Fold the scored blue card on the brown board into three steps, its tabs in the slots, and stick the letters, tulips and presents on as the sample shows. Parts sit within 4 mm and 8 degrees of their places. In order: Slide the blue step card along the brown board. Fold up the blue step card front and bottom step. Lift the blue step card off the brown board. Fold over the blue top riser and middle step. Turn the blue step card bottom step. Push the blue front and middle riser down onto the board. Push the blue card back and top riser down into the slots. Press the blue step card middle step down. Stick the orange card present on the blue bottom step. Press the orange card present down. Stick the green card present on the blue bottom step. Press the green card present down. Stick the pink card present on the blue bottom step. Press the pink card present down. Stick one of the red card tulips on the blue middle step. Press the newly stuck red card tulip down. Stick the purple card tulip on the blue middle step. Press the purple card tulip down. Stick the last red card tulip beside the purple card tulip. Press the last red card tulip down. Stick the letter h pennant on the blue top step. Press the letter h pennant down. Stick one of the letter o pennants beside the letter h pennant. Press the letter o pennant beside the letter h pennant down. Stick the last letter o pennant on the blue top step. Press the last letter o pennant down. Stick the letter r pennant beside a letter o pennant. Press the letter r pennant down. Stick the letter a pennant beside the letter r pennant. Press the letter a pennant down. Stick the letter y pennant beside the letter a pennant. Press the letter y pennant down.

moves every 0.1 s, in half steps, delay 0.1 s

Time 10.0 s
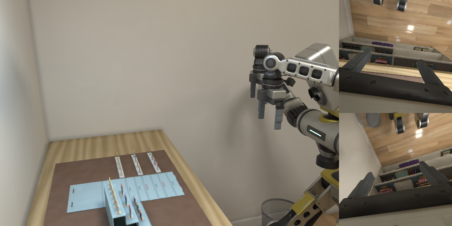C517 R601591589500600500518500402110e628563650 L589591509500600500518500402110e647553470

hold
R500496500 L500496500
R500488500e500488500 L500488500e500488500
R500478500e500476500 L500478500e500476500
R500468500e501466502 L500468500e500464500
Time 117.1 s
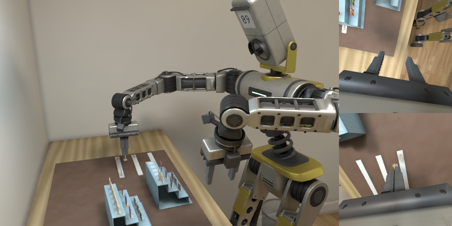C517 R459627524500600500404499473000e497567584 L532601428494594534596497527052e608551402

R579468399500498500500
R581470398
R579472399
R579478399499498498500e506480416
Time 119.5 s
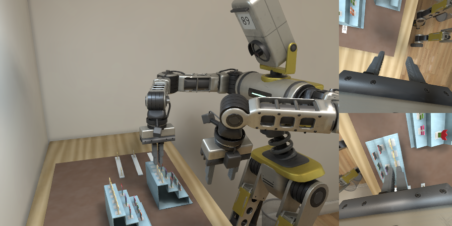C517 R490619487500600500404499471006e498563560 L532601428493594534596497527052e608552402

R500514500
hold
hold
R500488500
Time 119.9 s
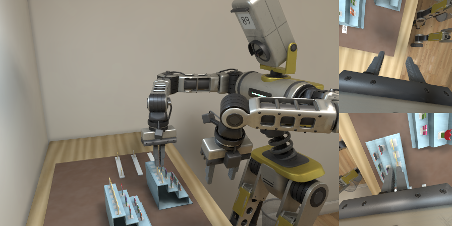C517 R490620487499600499404499471006e498564559 L532601428493594534596497527052e608552402

R496472509
R477478554
R460500605500500500503
R450522628
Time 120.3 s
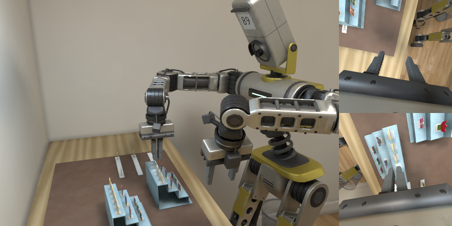C517 R486617499499600499404499471009e496562570 L532601428493594534596497527052e608552402

R450536628500502500500
R450544624502502499500
R452546623502502499503
R452548623
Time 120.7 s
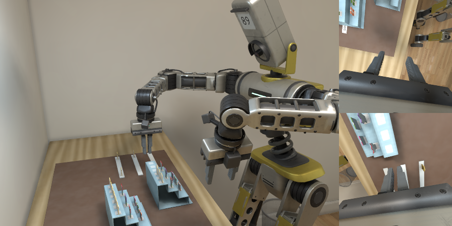C517 R475625526500600500404500472012e499567594 L532601428493594534596497527052e608552402

R452548623e530514584
R450546624e532506574
R451542626500502500504
R449530627
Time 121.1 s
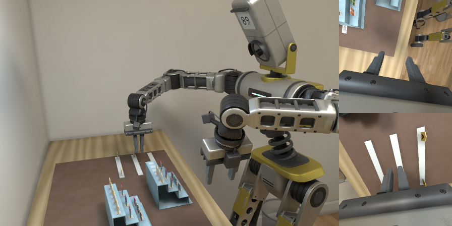C517 R463636556500600499404500473016e506569611 L532601428493594534596497527052e608552402

R452518620
R471508576
R491502525
hold
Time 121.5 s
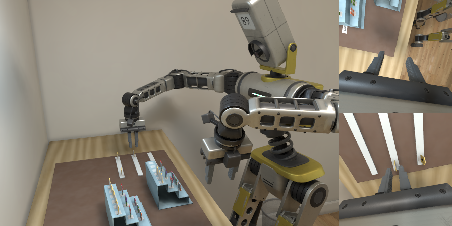C517 R458638569500600499404500473016e510570618 L532601428493594534596497527052e608552402

hold
R500522500
R499542503
R499538503
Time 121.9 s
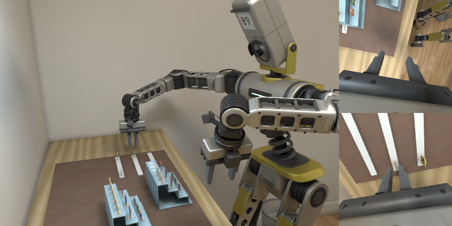C517 R457643570500600500404500473016e510572617 L532601428493594534596497527052e608552402

R500518500
R500506500
R500502500500500500484
hold
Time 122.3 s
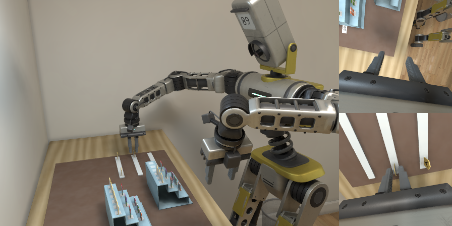C517 R458645570500600500404500473001e509572617 L532601428493594534596497527052e608552402

hold
hold
R500500500
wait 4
R501500502
hold
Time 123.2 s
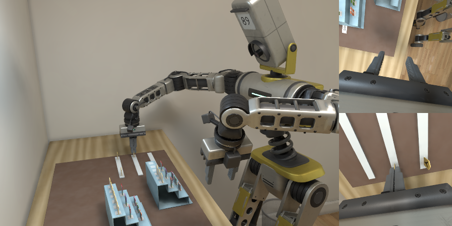C517 R457645570500600500404500473000e510572617 L532601428493594534596497527052e607552402

hold
hold
R500468500
R502438492
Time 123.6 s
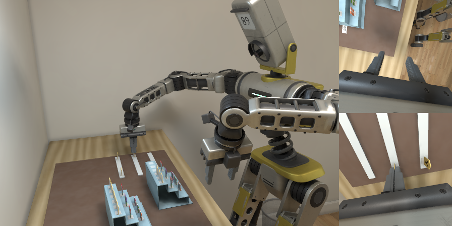C517 R458640570500600500404500473000e510572617 L532601428494594534596497527052e608552402

R517434452
R535448410
R542460385e469484453
R542464383500498500500e465482442
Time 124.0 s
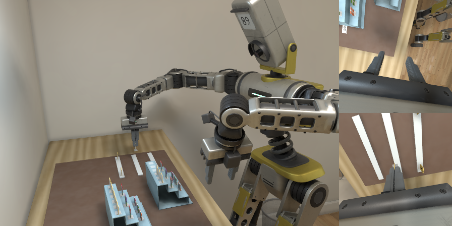C517 R464630554500600500404499473000e506568612 L532601428493594534596497527052e607552402

R543468384e465488433
R545470383e468490426
R544470382e470486416
R544470382500498500500
